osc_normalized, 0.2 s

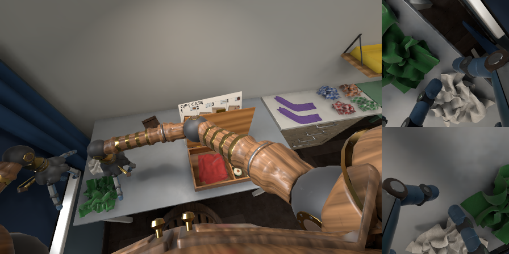R 445 310 84, 0 0 -100, 1 100 0, 26, tips 0 -27 177, 145 0 159, 0 19 177, -143 0 160. L 447 570 128, 0 0 -100, 1 100 0, 29, tips 0 28 177, 144 0 159, 0 -21 176, -143 0 160. Base. Camera 108 -11 935, 55 -11 -83, -19 -98 0

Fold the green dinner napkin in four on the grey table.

[-0.001, 0.047, -0.017, 0.000, 0.000, 0.000, 0.88, 0.000, 0.055, -0.028, -0.038, 0.000, 0.026, 0.000, -0.084, -0.046, 0.055, 0.000, 0.039, 0.000, 0.000, 0.000, 0.000, 0.000, 0.000, 0.65, 0.000, 0.007, 0.004, -0.007, 0.000, 0.000, 0.000, 0.000, 0.000, 0.000, 0.000, 0.000, 0.000, 0.000, 0.000]
